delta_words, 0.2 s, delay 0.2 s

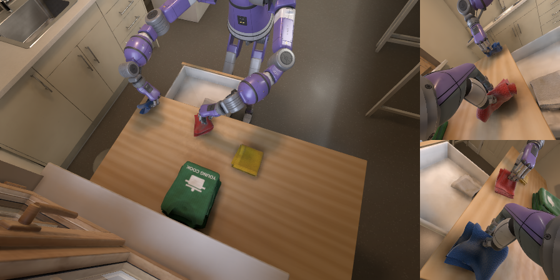R -375 923 693, -23 97 5, 87 23 -44, 7, tips 15 28 125, 21 51 126, 3 50 127, -12 48 122. L -91 923 573, -17 99 3, 97 17 -17, 4, tips 17 -35 124, 22 -54 125, 5 -54 125, -13 -49 122. Base. Camera 1816, -7 90 44, 100 8 0

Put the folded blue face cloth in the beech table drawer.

R right 4 up 46 away 17 tipaway 1 ccw 1 close 7t507552472i496471484m503484491r500500499 L left 8 up 46 away 19 tipnear 1 cw 2 tipright 6 close 3t505456474i497527486m499515493r500501499 B500500500
